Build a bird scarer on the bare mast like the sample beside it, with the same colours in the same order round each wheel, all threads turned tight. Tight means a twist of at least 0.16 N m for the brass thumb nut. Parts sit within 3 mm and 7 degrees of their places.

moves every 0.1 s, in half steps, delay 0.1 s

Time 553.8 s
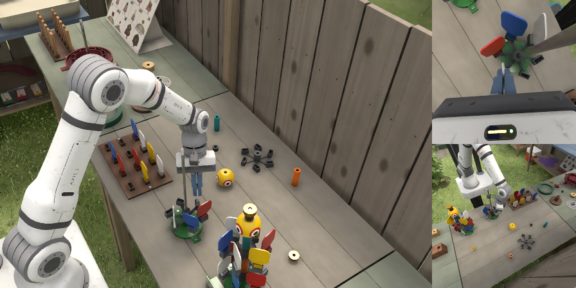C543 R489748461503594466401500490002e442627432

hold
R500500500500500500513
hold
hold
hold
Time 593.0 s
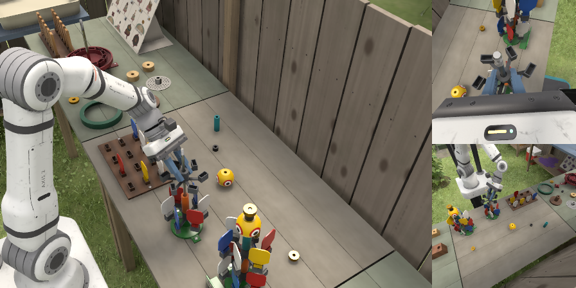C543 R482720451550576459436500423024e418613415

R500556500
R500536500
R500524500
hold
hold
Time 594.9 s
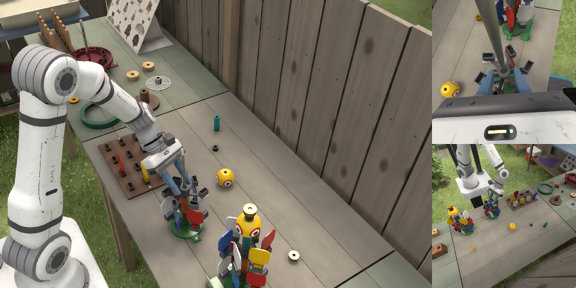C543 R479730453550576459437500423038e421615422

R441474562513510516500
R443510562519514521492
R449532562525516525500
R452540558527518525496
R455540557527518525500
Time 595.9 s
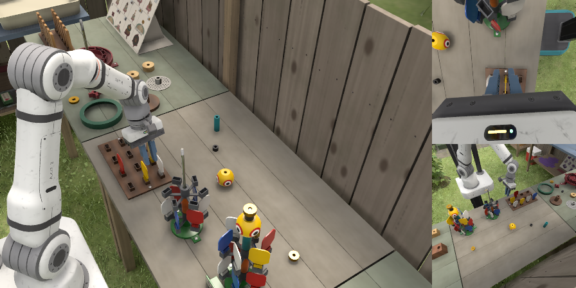C543 R452736484512598485419501441015e419617427

R474568537521512516500
R487578519511506507500
R494574507505502503500
R498558501
R500532498
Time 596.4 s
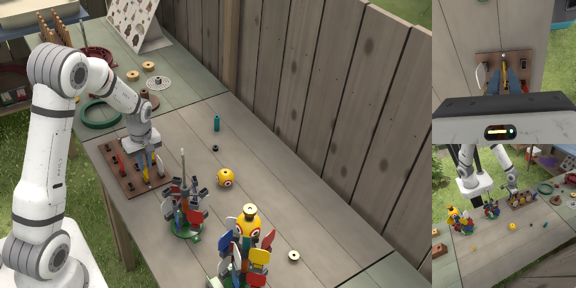C543 R446753492500600499415499448015e423623437

R500512498
hold
hold
R500498500500500500485
hold
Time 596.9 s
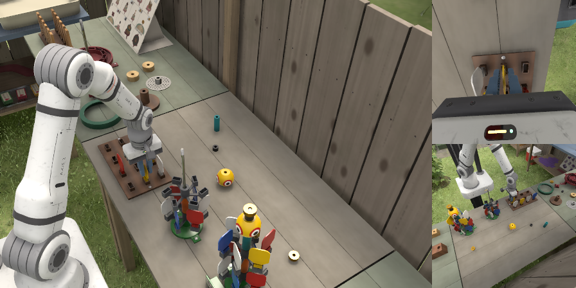C543 R446758492500600500415500448015e424625440

hold
hold
hold
hold
R500496500
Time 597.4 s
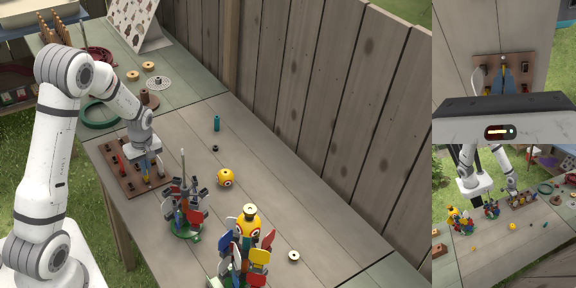C543 R446758492500600500415500448002e424625440

R500472500
R501442496
R504414484500498500500
R506402468500492500500
R511406447500486500500
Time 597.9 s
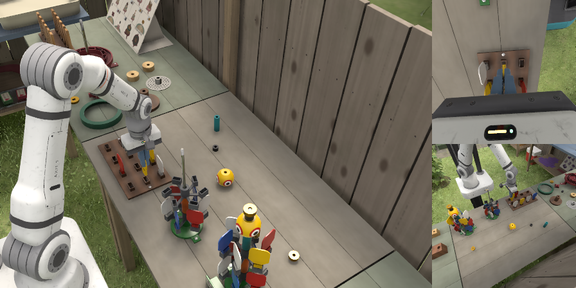C543 R447744490500600500415500447002e421620432

R516418428498482500500
R520430414498480500500
R521438408498478500500
R522442404500476500500
R524444405500476500500
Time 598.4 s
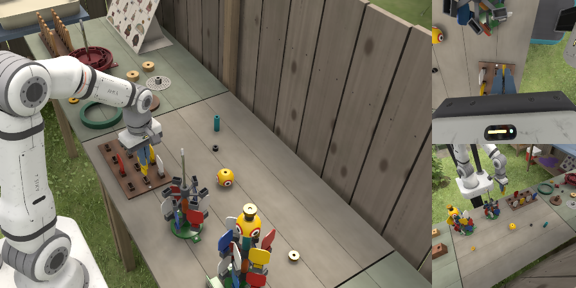C543 R451724469500600500426500433002e414610407

R532444407498474500500
R543448412498472500500
R564454425498468501500
R585462439498466500500
R601474457498464500500
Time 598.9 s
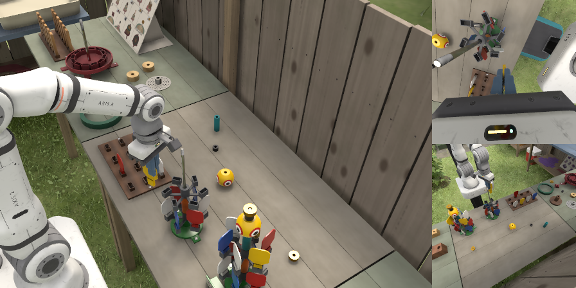C543 R463710447499600501446500416002e404608390

R608486472498464500500
R606504481498468500500
R593522484498472500500
R560542490499482498500
R528554497500492498500
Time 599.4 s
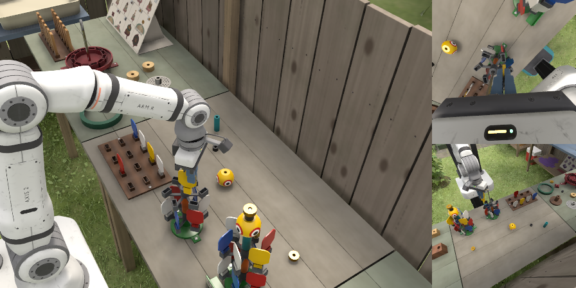C543 R489710440498600500472499404002e416609397

R508538500
hold
R500502500
hold
R500500500500498500500
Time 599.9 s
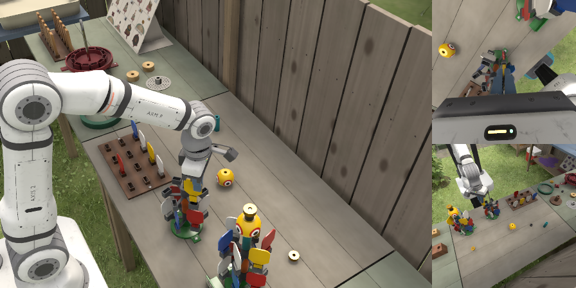C543 R490717440499600500474500404002e422610399

R500504500
R500510500
R500516500
R500520500
R500520500
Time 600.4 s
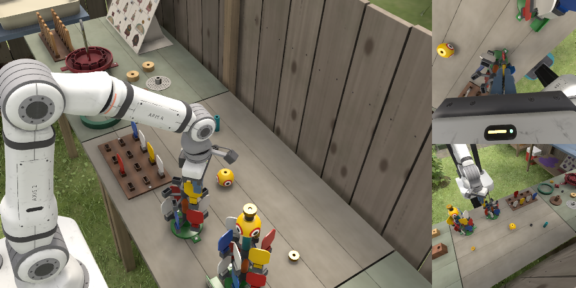C543 R490719440499600500475500403002e423610400

R500518500
R500512500
R500504500
hold
hold
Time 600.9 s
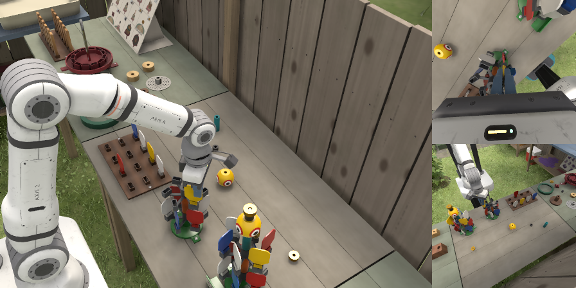C543 R490722440499600500475500403002e425611401

R500500500498500500513
hold
hold
hold
hold
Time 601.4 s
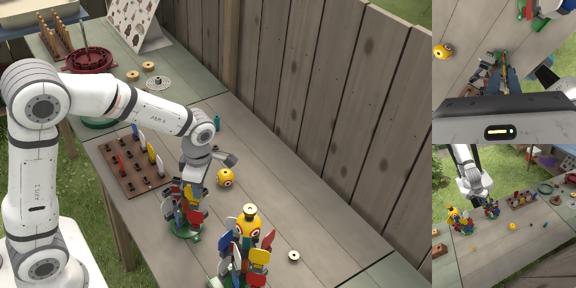C543 R490722440499600499475499403015e425611401

hold
hold
R500472500
R501444502
R500426515500504498500
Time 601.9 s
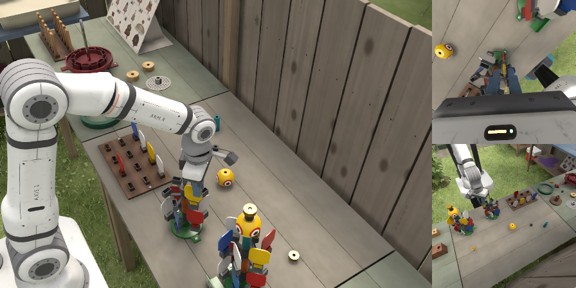C543 R491719440499600499475499403015e424611401

R500428533499508498500
R504454567497514495500
R505486594496520491500
R502506606496524491500
R494510606496524491500
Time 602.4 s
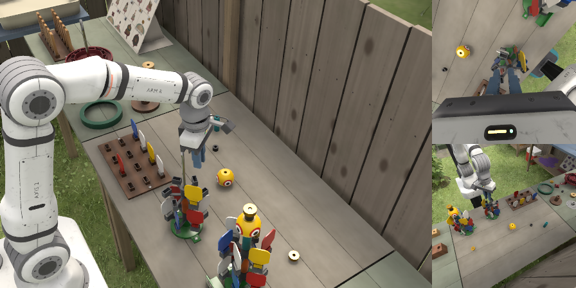C543 R491707453503600497465498406015e421610403

R480516602497524489500
R469524599496524491500
R454530592496522493500
R444534583496520493500
R437536577496518493500
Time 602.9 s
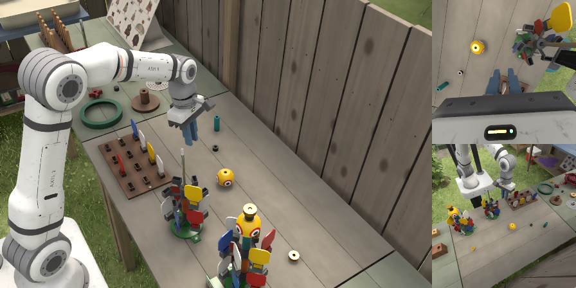C543 R483713482511599490444498417015e426615418

R434538574496518493500
R434540572495518495500
R434540572495518495500
R434538574495518495500
R432538574495518495500
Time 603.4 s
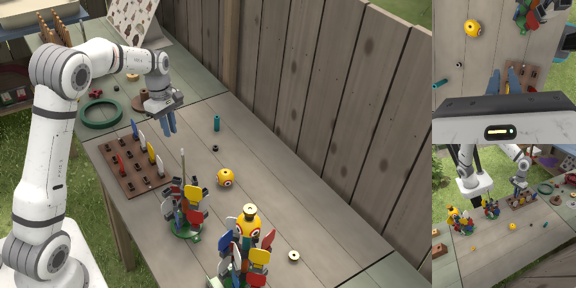C543 R466723502515597482431498428015e424622435

R432538574495518495500
R432538574493518494500
R434540574493518494500
R434542572495518495500
R438550567497516495500
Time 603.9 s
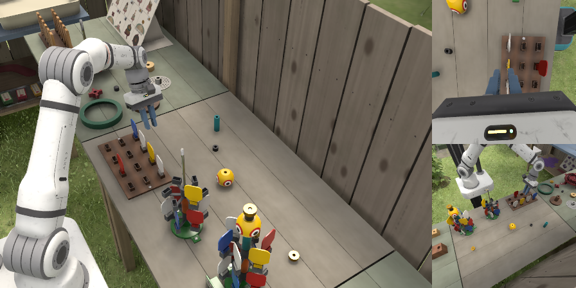C543 R448734522517595473419498441015e419634454

R447562557497514495500
R466574537497510497500
R485578517
R497568505
R500554502
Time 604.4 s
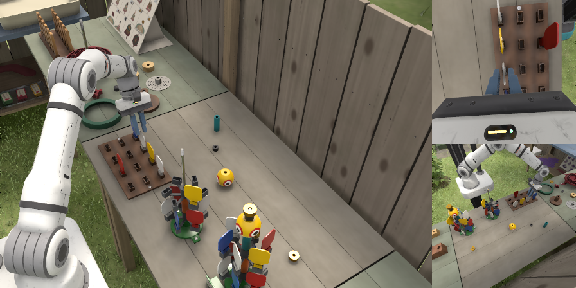C543 R438750532517593469414499449015e415650469

R500532500
hold
hold
hold
R500500500500500498485
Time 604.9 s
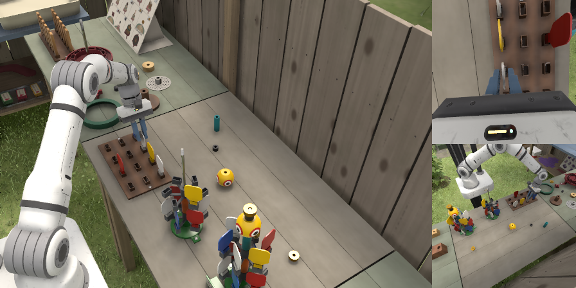C543 R438758532517594470414499448015e415654472

hold
R498500500500500500500
hold
hold
hold
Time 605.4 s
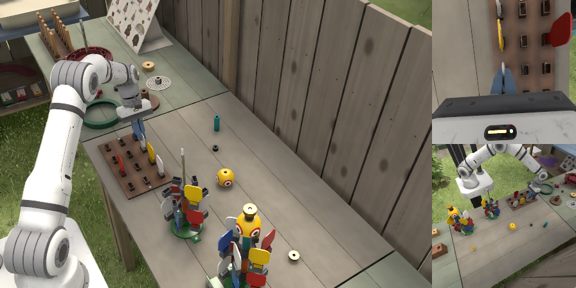C543 R438758532518594470414500448002e415653471

R500496500
R500474500
R500446498
R494420492500496500500
R488406483500490500500
R488406464500480500500
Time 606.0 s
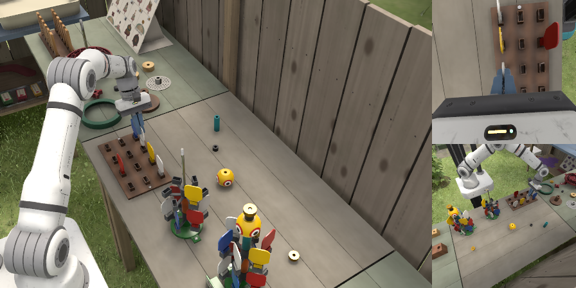C543 R438748532518594470415500448002e415648468

R497416446500474500500
R520436431500474500500
R540454421498474500500
R552464416498476500500
R554466415498476500500
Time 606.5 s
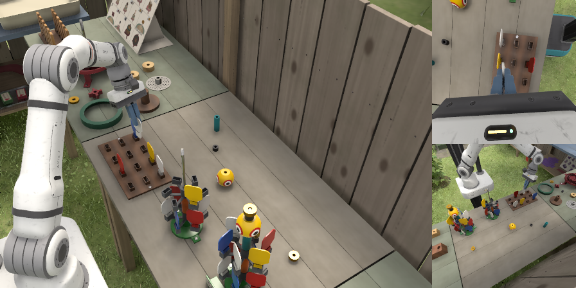C543 R441728517524594475428500430002e413630450

R554464415500476500500
R554464417500476500500
R552464416500476500500
R552466416498476500500
R552464416498476500500
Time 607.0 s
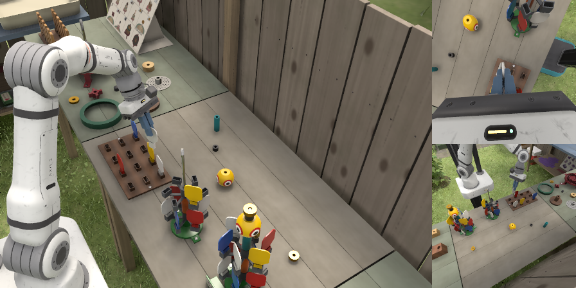C543 R454720497528594481444500417002e415617428

R554464417498476500500
R554464417500476500500
R552468418500478500500
R546484425498480500500
R538506439499482498500
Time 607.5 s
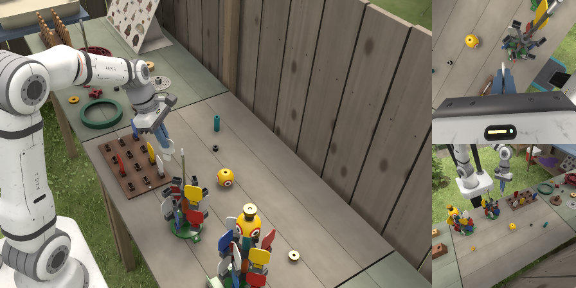C543 R469710472532594488466500406002e412610407

R526530463500488498500
R512542484
R503532497
hold
R498500500500500500500
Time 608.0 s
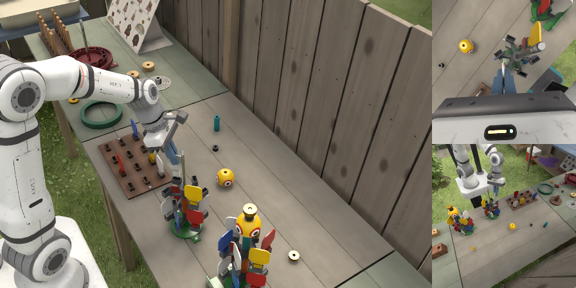C543 R475716463533594491474500403002e413609403

hold
R500500500
R500504500
R500510500
R500516500
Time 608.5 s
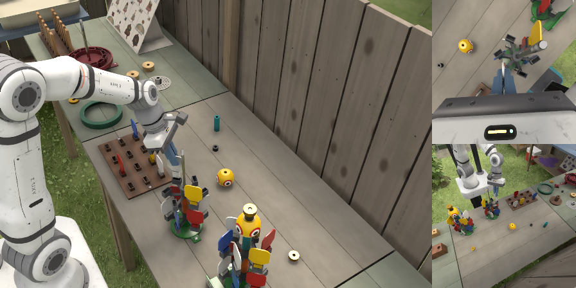C543 R475717463533594491474500403002e413609403

R500518500
R500520500
R500518500
R500512500
hold
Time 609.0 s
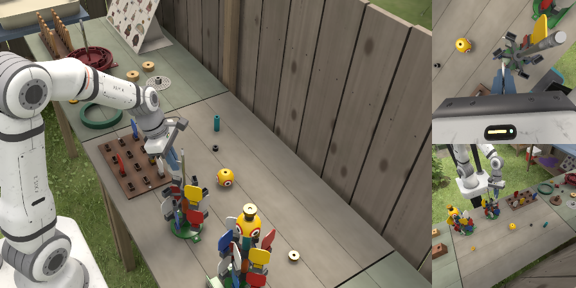C543 R475722463533594491474499403002e414610406

hold
hold
R500500500500500502513
hold
hold
R500498500
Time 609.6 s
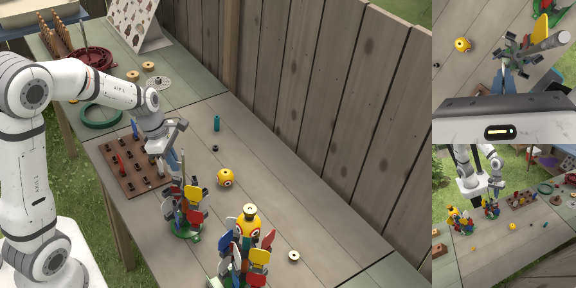C543 R475722463532594490474499403007e415610406

hold
hold
hold
hold
R491476502
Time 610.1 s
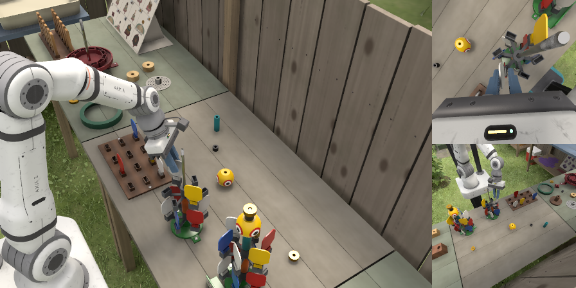C543 R475722463532594490474499403015e415610406

R480450507
R464434514500504500500
R452438519501508502500
R440476532502518507500
R432520541505526512500
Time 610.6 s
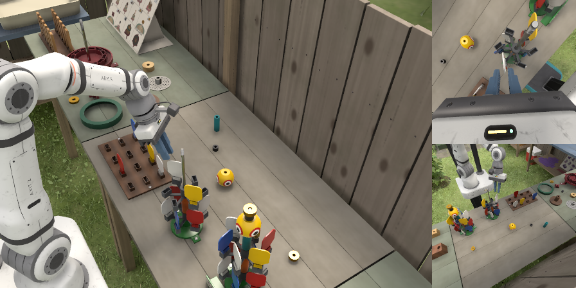C543 R469711465532594490472499404015e410609400

R430554550507532514500
R430566550507534514500
R430566550509534515500
R431562553509534515500
R433554553511534513500
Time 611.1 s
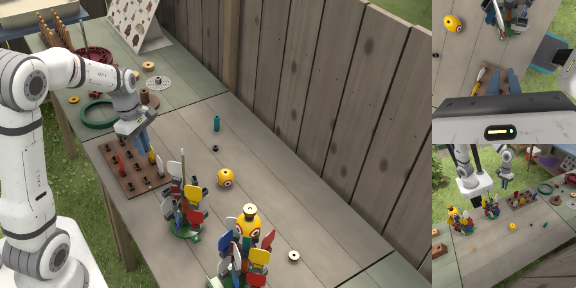C543 R449722478518598488446500416015e412611413

R436548556512534511500
R438542559512534511500
R440542559514532512500
R444554558514530512500
R452568550510528509500
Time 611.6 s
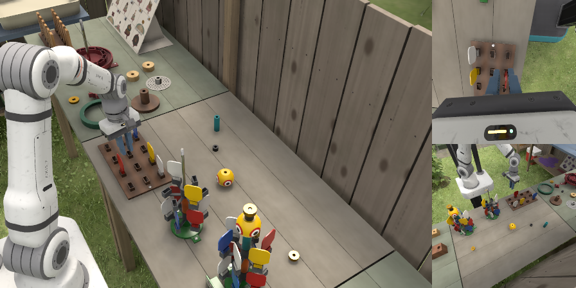C543 R434733491506600493424500435015e412616427

R469578533507518506500
R486578515505508503500
R497568503
R500556500
R500532500
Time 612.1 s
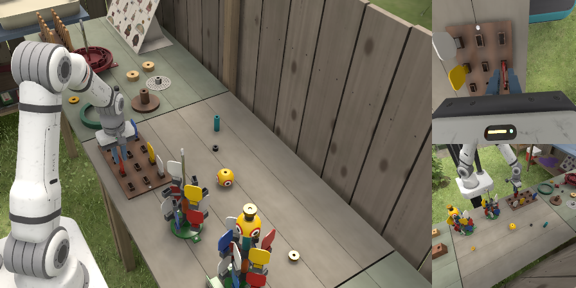C543 R425752500500600499414500448015e413624441

R500510498
hold
hold
R500500500500500500485
hold
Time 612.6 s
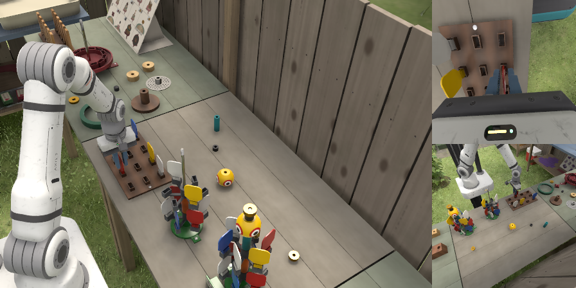C543 R425758500500600500414500448015e414625444

hold
hold
hold
hold
R500494500
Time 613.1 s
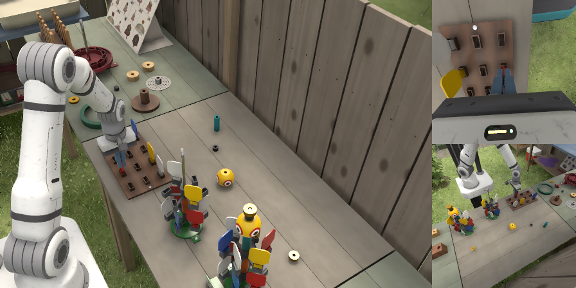C543 R425758500500600500414500448002e414625444

R502472500
R506446500500498500500
R526428494500488500500
R548424491500474500500
R565438487498466500500
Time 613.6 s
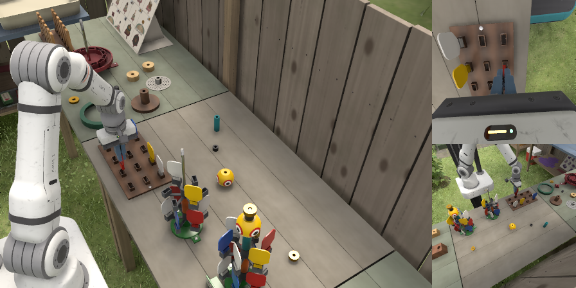C543 R426750500500600500415500447002e413621437

R572454485498464500500
R574464486500462500500
R574464486500462500500
R574462486500462500500
R572462485500462500500
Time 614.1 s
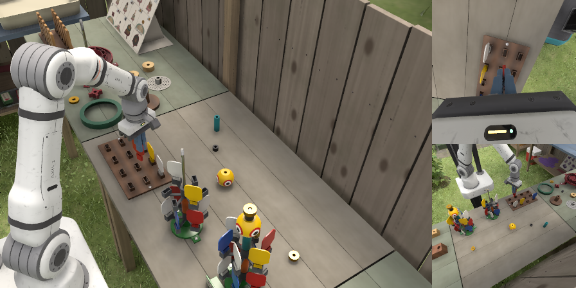C543 R446735496499600500439499421002e419618429

R572462485500462500500
R574462484499462498500
R574464486499462498500
R572464485500462500500
R570464483500460500500
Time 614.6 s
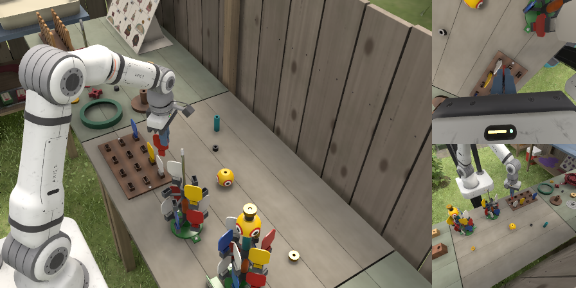C543 R466725492500600499470499405002e425617425

R569464480500460500500
R560466476500462500500
R553468470500462500500
R547470462500462498500
R540472456499462498500
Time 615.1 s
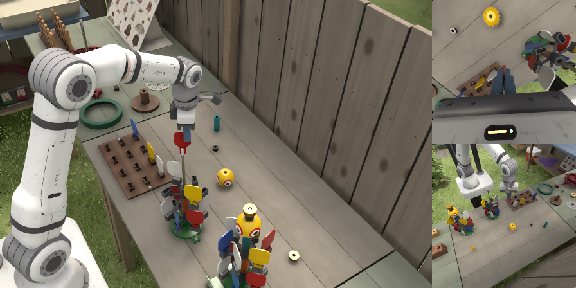C543 R481716488499600500502500400002e430617421

R533474451498462500500
R528478447500462500500
R525478442500462500500
R520480437498462500500
R516482436498462500500
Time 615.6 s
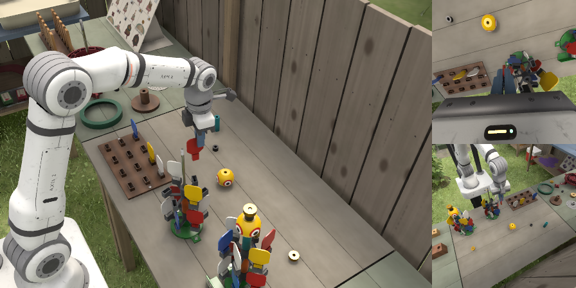C543 R492709473499600500540500408002e429615414

R514488436500462500500
R513506439500464500500
R513528448498468500500
R510546468498480500500
R504552484500492500500
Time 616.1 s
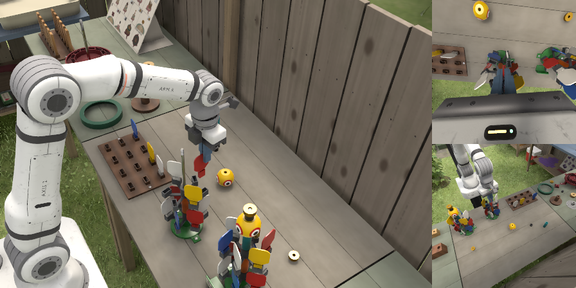C543 R496709457500600499568500427002e427612407

R501536494500498500500
hold
hold
hold
R498504500
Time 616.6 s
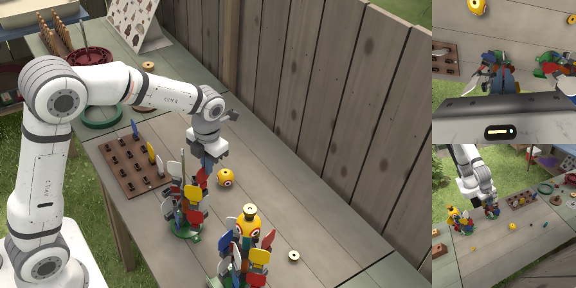C543 R496717455499600499571500429002e430613408

R498510500
R498514500
R500518500
R500520500
R500518500
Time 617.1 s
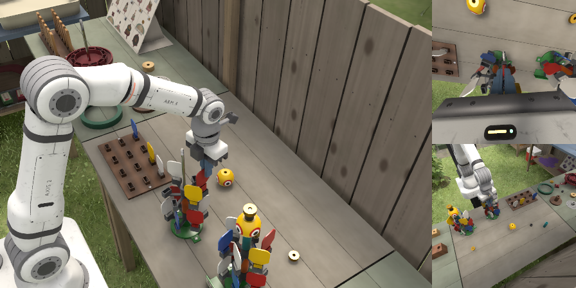C543 R496719455499600499571500429002e431614408

R500510500
R500504500
hold
hold
hold
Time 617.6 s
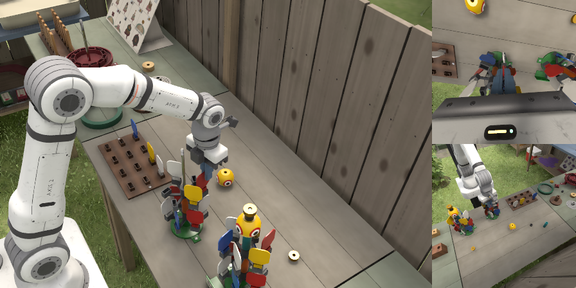C543 R496722455499600499571500429002e432614409

hold
hold
hold
hold
R500500500500498500513
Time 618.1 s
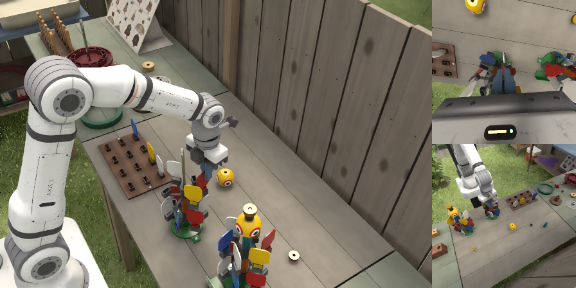C543 R496722455499600499571500429002e432614409

hold
R500500500500500500500
hold
hold
hold
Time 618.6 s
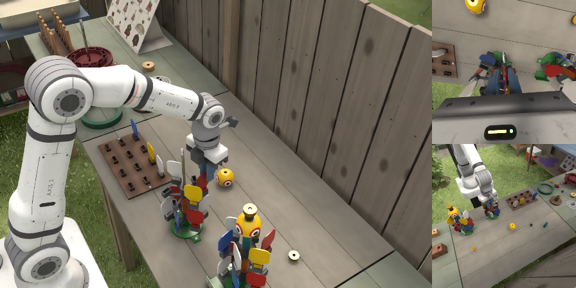C543 R496722455499600499571500430015e432614409

hold
R500472500
R498444501
R491426510500496500500
R482430524502490500500
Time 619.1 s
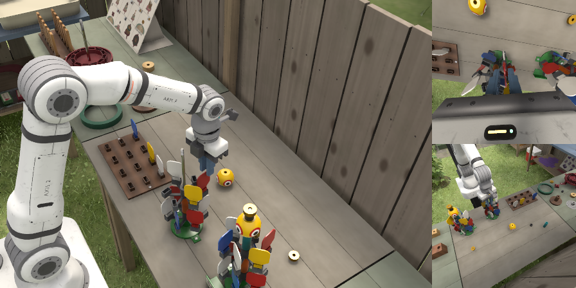C543 R496717455499600499571500430015e429613408

R467466549502480499500
R451504570504472499500
R442528582504466499500
R441536586504464499500
R439538586505464497500
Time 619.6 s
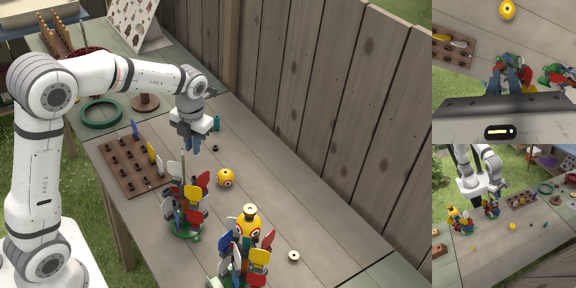C543 R485711471500600502586501448015e425612409

R439538586505466497500
R439536586504466499500
R439534586506464500500
R439534588506464500500
R439532588506466500500
